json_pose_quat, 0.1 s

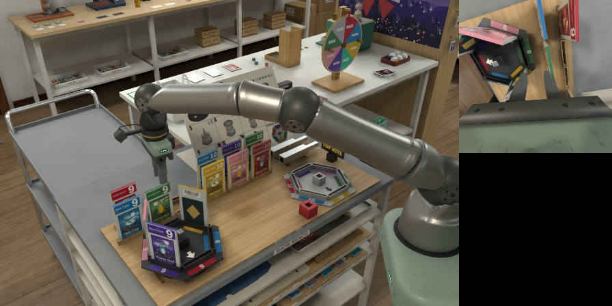R 732 -45 1065, -1 1 -100, 60 -80 -1, 30. Base. Camera 389 890 1741, 14 -84 -53, -99 -15 -2
{"arm": {"position": [0.732, -0.045, 1.065], "rotation": [0.004, -0.949, -0.314, 0.001], "gripper": 0.030}, "base": [0.000, 0.000, 0.000]}

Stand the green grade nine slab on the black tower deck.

{"arm": {"position": [0.741, -0.071, 1.044], "rotation": [0.004, -0.930, -0.367, 0.002]}}
